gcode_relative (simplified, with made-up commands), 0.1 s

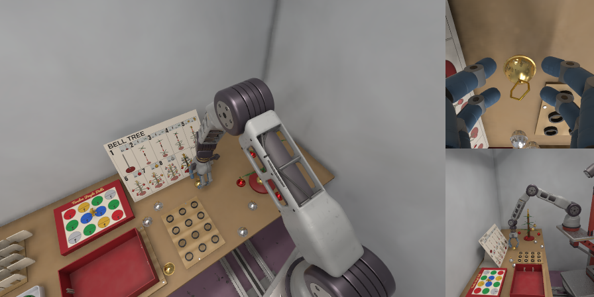R 798 -91 52, 4 20 -98, -98 20 0, 46, tips 19 -31 147, 18 31 147, -18 31 147, -18 -31 147. Base. Camera 360 223 939, 43 -46 -78, -73 -68 0

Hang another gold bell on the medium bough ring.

G91 G1 X0.3 Y1.3 Z-8.1 A0.0 B0.0 C0.0 S34.7
M100 (thumb) 0.0 3.7 0.0
M100 (index) 0.0 -3.6 0.0
M100 (middle) 0.0 -3.1 0.0
M100 (ring) 0.0 3.1 0.0
